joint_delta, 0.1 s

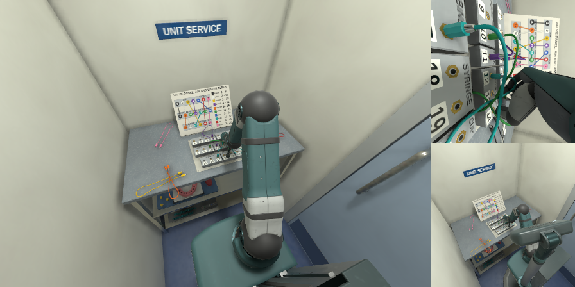R joints 14 35 120 -29 -52, 613 -159 56, 29 -56 -78, 91 41 4, 0, tips 16 35 107, 18 56 110, 6 45 63. Torso joints 639. Base. Head -19 47. Camera 16 147 740, 65 -22 -73, -32 -95 0

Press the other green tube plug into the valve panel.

R507484540476499499t503513493i503486491m500500500 B500500500
